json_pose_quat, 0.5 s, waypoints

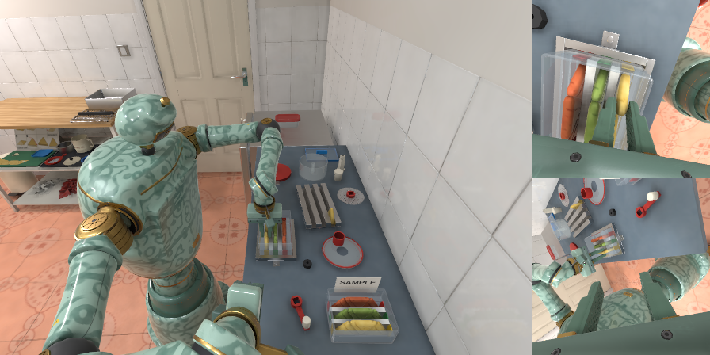R 483 -349 307, -2 71 -71, 0 -71 -71, 46. L 422 20 80, 0 0 -100, -98 -17 0, 14. Base. Camera 574 -596 790, -18 78 -59, 98 20 -4
{"right": {"position": [0.483, -0.349, 0.307], "rotation": [0.384, -0.923, -0.005, 0.011], "gripper": 0.046}, "left": {"position": [0.422, 0.020, 0.080], "rotation": [0.000, -0.766, 0.643, -0.002], "gripper": 0.014}, "base": [0.000, 0.000, 0.000]}

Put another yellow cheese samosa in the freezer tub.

{"left": {"position": [0.422, 0.020, 0.059], "rotation": [0.000, -0.765, 0.644, -0.002], "gripper": 0.029}}
